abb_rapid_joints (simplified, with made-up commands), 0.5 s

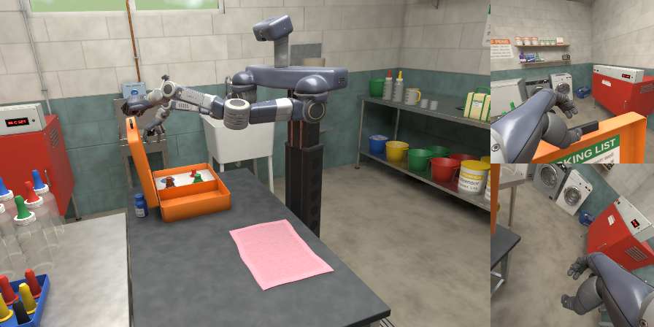R joints 92 71 -62 46 74 -61 -29, 357 -761 190, 0 0 -100, 89 -46 0, 38, tips 15 20 125, 24 73 125, 6 73 125, -10 41 66, -21 39 60. L joints -22 94 -75 44 60 -36 61, 582 -348 460, 7 -69 -72, -88 30 -37, 27, tips 15 -26 124, 24 -68 125, 6 -68 125, -10 -40 66, -22 -39 60. Torso joints 653. Base. Camera 1041 1039 741, -56 -74 -36, -79 62 -4
T_ROB_R: MoveAbsJ [92.1,70.8,-62.5,45.6,74.1,-61.3,-29.2], v10, fine, tool0;
T_ROB_R: g_MoveTo 37.8;
T_ROB_R: Set_thumb [14.9,20.3,124.5];
T_ROB_R: Set_index [23.9,73.2,125.3];
T_ROB_R: Set_middle [6.3,73.0,125.1];
T_ROB_R: Set_ring [-9.8,40.7,65.9];
T_ROB_R: Set_little [-20.9,39.4,59.6];
T_ROB_L: MoveAbsJ [-21.6,93.6,-74.5,43.8,59.5,-35.7,61.4], v10, fine, tool0;
T_ROB_L: g_MoveTo 26.8;
T_ROB_L: Set_thumb [15.1,-26.1,124.4];
T_ROB_L: Set_index [23.6,-68.1,125.2];
T_ROB_L: Set_middle [6.0,-67.6,125.4];
T_ROB_L: Set_ring [-9.7,-40.5,66.2];
T_ROB_L: Set_little [-21.6,-39.1,60.0];
Set_torso [653.3];
Set_base [0.0,0.0,0.0];

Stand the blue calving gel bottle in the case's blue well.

T_ROB_R: MoveAbsJ [92.0,70.9,-62.4,45.1,74.3,-61.2,-29.6], v20, fine, tool0;
T_ROB_R: g_MoveTo 37.6;
T_ROB_R: Set_thumb [15.1,20.1,124.5];
T_ROB_R: Set_index [23.9,73.6,125.3];
T_ROB_R: Set_middle [6.3,73.1,125.1];
T_ROB_R: Set_ring [-9.8,40.7,65.6];
T_ROB_R: Set_little [-21.3,39.4,58.9];
T_ROB_L: MoveAbsJ [-21.8,93.6,-74.6,43.5,59.5,-35.6,61.4], v10, fine, tool0;
T_ROB_L: g_MoveTo 26.4;
T_ROB_L: Set_thumb [15.2,-26.1,124.4];
T_ROB_L: Set_index [23.3,-68.0,125.3];
T_ROB_L: Set_middle [6.1,-67.7,125.4];
T_ROB_L: Set_ring [-9.7,-40.6,66.2];
T_ROB_L: Set_little [-21.5,-39.1,60.1];
Set_base [-0.4,-9.1,0.3];
